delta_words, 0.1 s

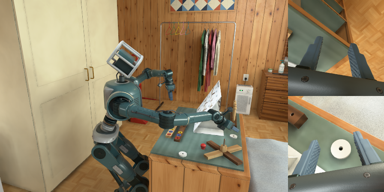R 549 628 1254, 74 58 34, 42 -1 -91, 58. L 215 585 1728, 14 99 4, -12 -2 99, 44. Base. Camera 1544, 0 31 95, 100 1 0

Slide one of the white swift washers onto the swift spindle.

R right 4 down 11 away 2 L right 0 B500500500
